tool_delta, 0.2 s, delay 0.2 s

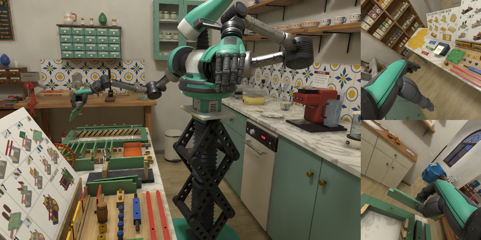R -580 312 1425, -34 94 -4, -94 -34 -8, 2, tips 16 37 124, 24 54 126, 7 55 125, -10 43 56, -22 42 51. L 116 87 710, -1 100 0, 21 0 98, 96, tips 15 12 123, 21 -106 124, 4 -106 125, -13 -107 122, -28 -104 102. Base. Camera 1366, 0 25 97, 100 -2 0

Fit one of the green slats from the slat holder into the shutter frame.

R522446543466503490498t501512496i499494498m499494497r500500500l500500500 L500500500 B500500500
